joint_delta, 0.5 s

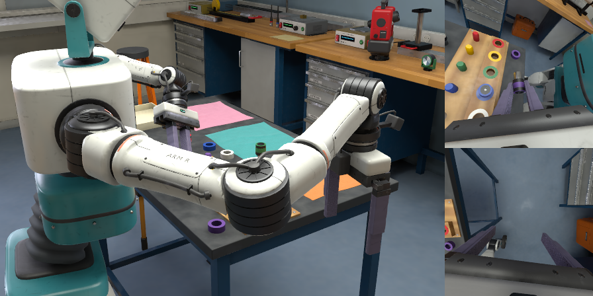R joints 86 59 -74 92 -92 103 -147, 485 -355 115, 0 0 -100, 0 -100 0, 128. L joints 70 75 -79 131 -66 59 -14, 298 129 67, -13 -66 -74, -82 -35 45, 31. Torso joints 354. Base. Camera -26 -1048 628, 32 86 -39, 93 -35 -2

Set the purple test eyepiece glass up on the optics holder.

L520535516483560532659493 B500500500
